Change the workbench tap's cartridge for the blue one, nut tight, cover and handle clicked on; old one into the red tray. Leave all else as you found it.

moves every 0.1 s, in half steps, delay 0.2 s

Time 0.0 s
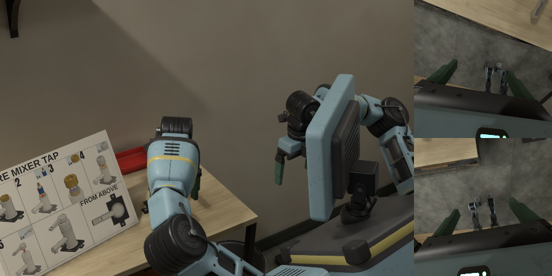C532 R570736584500600500579500562110e637704614 L488730538499600500578501563110e491696463

hold
B503500504
B511499514
B522498528
B533497542
B542496553
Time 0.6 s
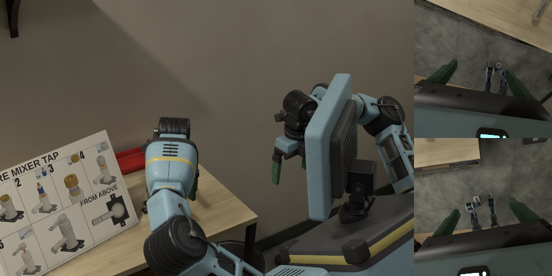C532 R566735584500600500577500564110e634704616 L486730536499600500576501565110e491696462

B549496562
B554497569
B557497572
B557497571
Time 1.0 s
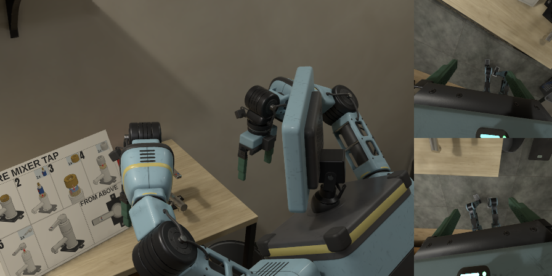C532 R539736590500600500565500576110e604704630 L468730528499600500564501577110e486696457

B555497570
B550497565
B544497557
B535498546
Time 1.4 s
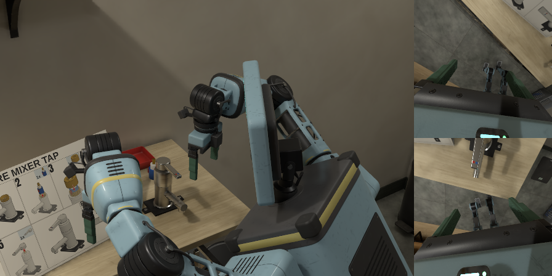C532 R503736589500600500547500588110e558704643 L447730514499600500545500589110e481696448

B526498533
B515499520
hold
hold
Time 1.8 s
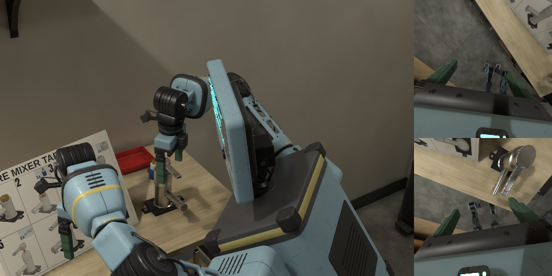C532 R482736585500600500535500594110e526704645 L436731503499600500534500594110e478696441

hold
hold
hold
hold
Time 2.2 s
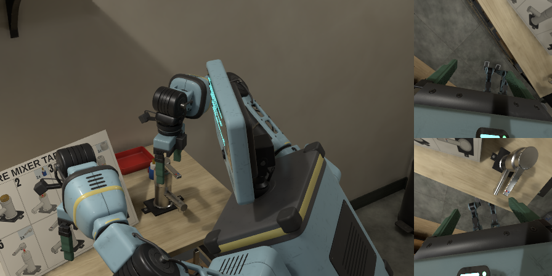C532 R483736585500600500535500594110e524704645 L437730502499600500533500594110e478696441

hold
R496500523500508500460
R493500549500516500500
R490500576500530500500
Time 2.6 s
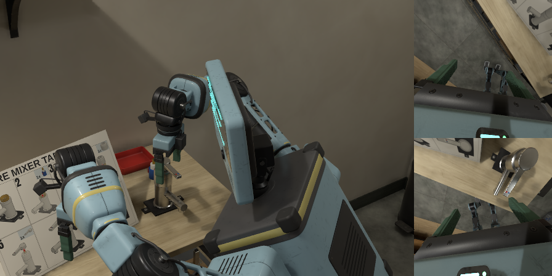C532 R482736585500600500535500594110e524704645 L437730503499600500533501594110e478696441

R488498590500542500500
R487498596500548500500e540506538
R486502594500548500500
R488512588500546500500
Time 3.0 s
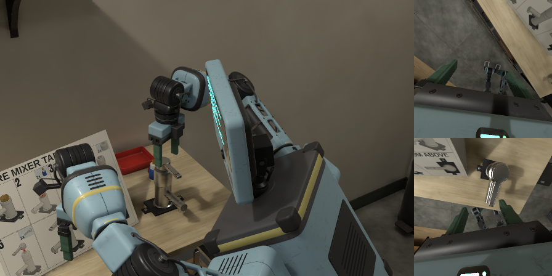C532 R480736602500600500558500582070e529707653 L437730503499600500533500594110e478696441

R489526578502544500500
R493536549502530500500
R496538523500516500500
R499524506
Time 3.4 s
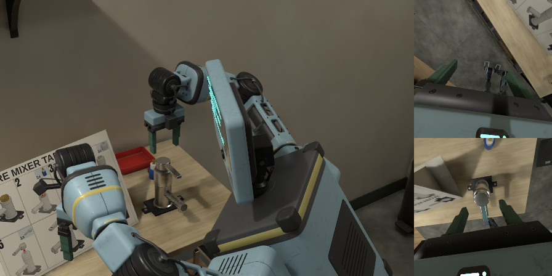C532 R478739620500600500582500558070e537710660 L437730503499600500533501594110e478696441

R500510502
hold
hold
hold
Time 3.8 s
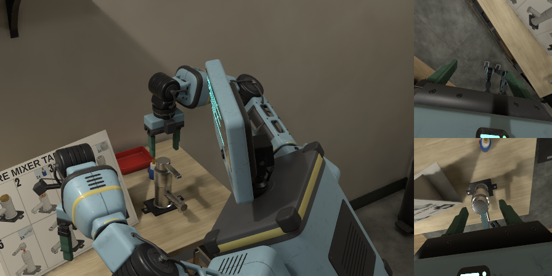C532 R477744622500600500584500554070e538713662 L437730503499600500533500594110e478696441

R499520492e500500500
R498540486
R498546486
R497540488
R497524494
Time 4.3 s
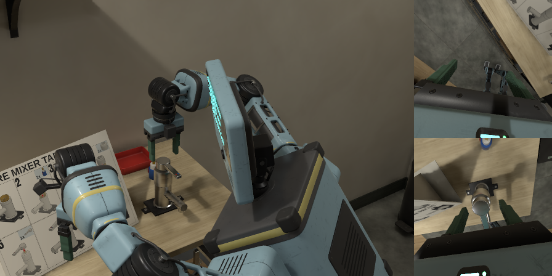C532 R477748620500600500584500554070e538714663 L437730502499600500533501594110e478696441

R500510498500498500460
R500502500500498500460
R500500500500498500460
R500500500500498500460
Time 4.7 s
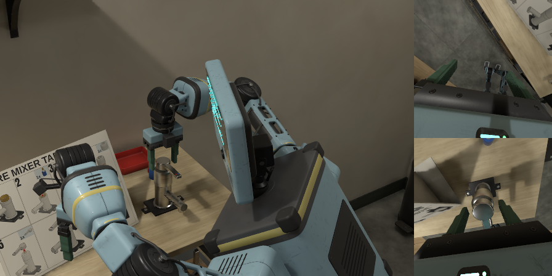C532 R477754619500600500584500555060e537716663 L437730503499600500533501594110e478696441

R502500500500500500490
R500500500500500500490
R500500500500500500490
hold
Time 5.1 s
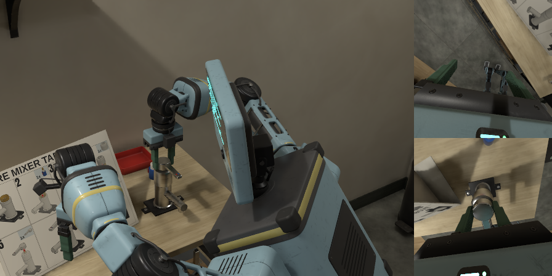C532 R477754619500600500583500556043e537717663 L437730503499600500533501594110e478696441

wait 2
R500486500
R500472500
R502456500
R508446499
R528460503e523482504
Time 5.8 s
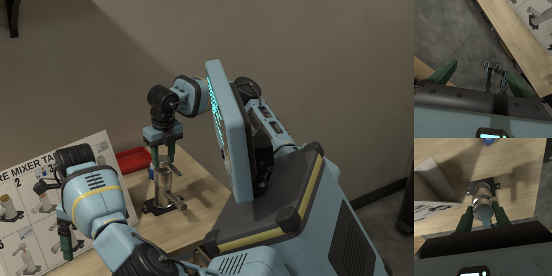C532 R477751619500600500583500555043e537716663 L437730503499600500533501594110e478696441

R551490506e540492518
R569522508
R580546509500502500500
R580560509
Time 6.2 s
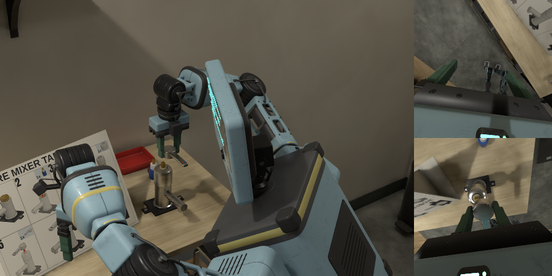C532 R483744619500600500583500556043e541712664 L436730502499600500533500594110e478696441

R575566508
R565574509e556540530
R553582506e547538523
R539592504500502498500e534542520
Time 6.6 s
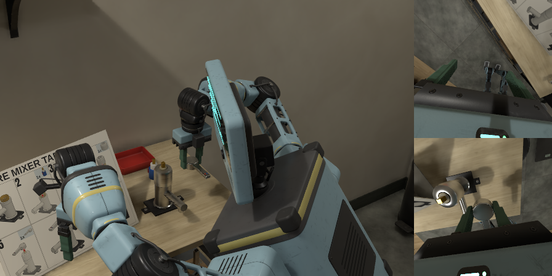C532 R498755621499600501584500555043e554720672 L437730503499600500533500594110e478696441

R525594503e522542516
R512588501e509540511
R504578500e503532508
R500560500e498524504
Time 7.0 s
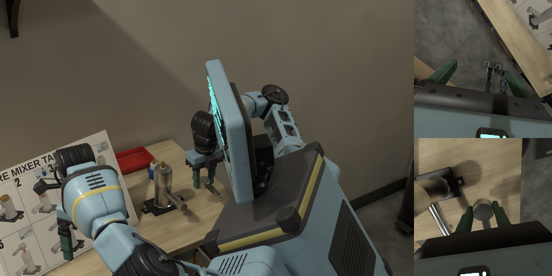C532 R509776622500600501584500554043e562729676 L437730503499600500533500594110e478696441

R500540500e498516502
R500520500e500508502
R500508500500500500521e502500502
hold
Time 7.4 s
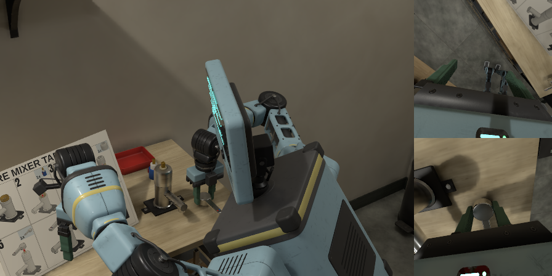C532 R509789622500600501584499554043e562735677 L437730503499600500533500594110e478696441

hold
hold
hold
hold
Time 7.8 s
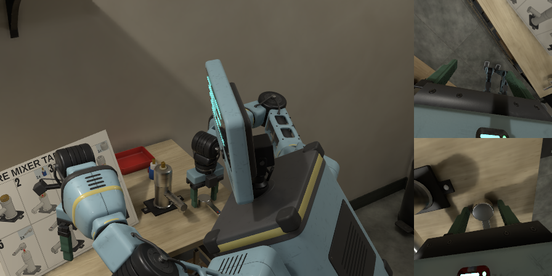C532 R509791622500600500584500554063e562735678 L437730502499600500533501594110e478696441

R500474500500500500512
R500444500
R496420498
R490406497
R480400498e484452486
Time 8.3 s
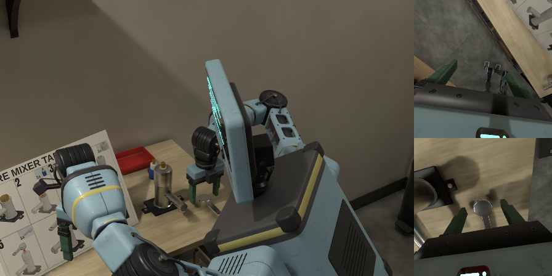C532 R509785622500600500584500554076e562733677 L437730503499600500533501594110e478696441

R470402497e474450481
R453410493e459456478
R439420493e449456472
R424430490e442458466
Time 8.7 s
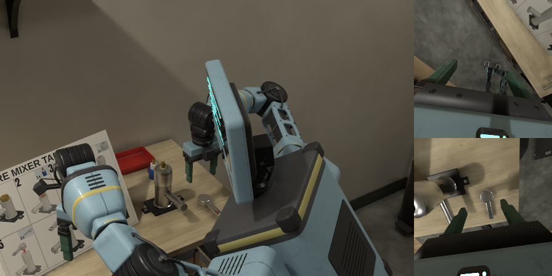C532 R505764622500600500584500554076e559724674 L437730503499600500533501594110e478696441

R418442489e435464461
R418456491e439470460
R425474492
R445508494
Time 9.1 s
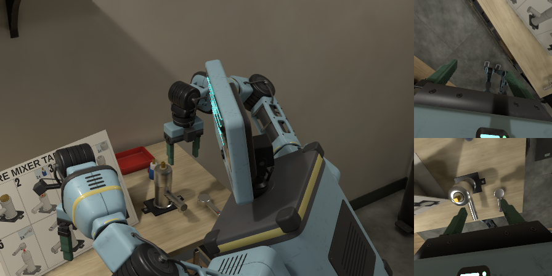C532 R490748620500600500584500554076e546715667 L437730503499600500533501594110e478696441

R467544496
R486572500
R496582500500498502500
R500570500
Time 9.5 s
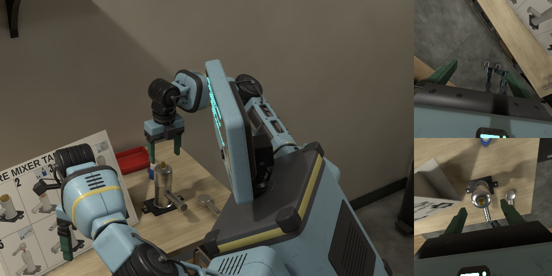C532 R477749618501600500584499554076e537714662 L437730502499600500533501594110e478696441

R502552500e505516509
R502528500
R500510500
hold
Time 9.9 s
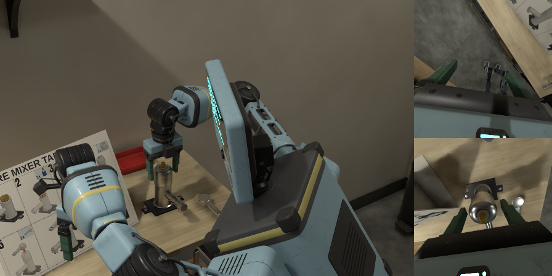C532 R477764618500600500584500555076e537720665 L437730503499600500533501594110e478696441

hold
hold
R500500500500500500460
R498500500500498500460
R498500500500498500460
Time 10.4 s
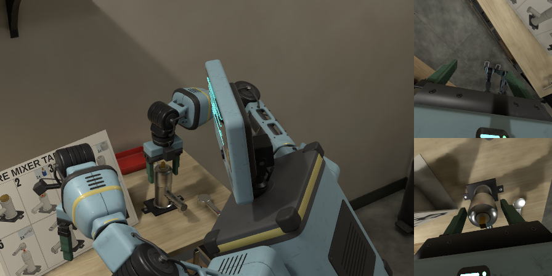C532 R477765619500600500584500555076e537721665 L437730503499600500533501594110e478696441

R498500500500500500460
R500500500500500500490
R500500500500500500490
R500500500500500500490
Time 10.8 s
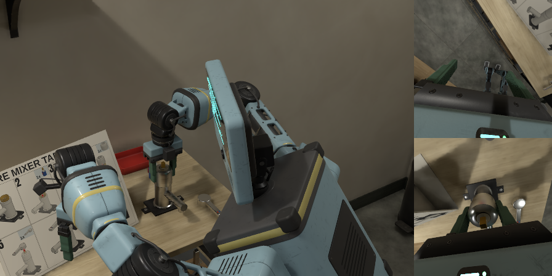C532 R476765619500600500583500555056e536721665 L437730503499600500533501594110e478696441

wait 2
R500486500
R500468500
R498442500
R500422502500502500500
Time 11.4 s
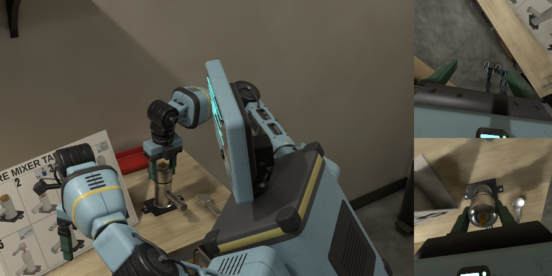C532 R476763619500600500583500555056e536720665 L437730503499600500533501594110e478696441

R503416506500510500500
R506430515500522500500e511464489
R516464536500552500500e531478507
R527504557500580500500e547500525
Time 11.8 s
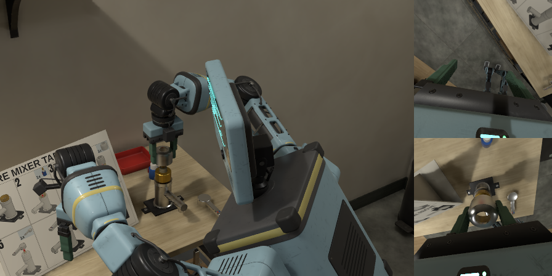C532 R477747620500600500586500551056e537715662 L437730502499600500533501594110e478696441

R532532569500596500500e554518534
R532546571500604500500
R529552565500606500500e548540535
R529558561500608500500
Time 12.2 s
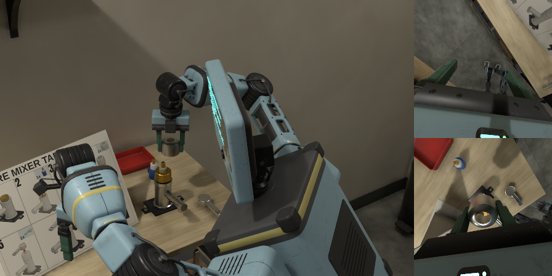C532 R483749632500600500600500491056e546714667 L437730503499600500533501594110e478696441

R524568556502610500500
R521574546502610500500
R516582532500604500500
R511590523500596500500
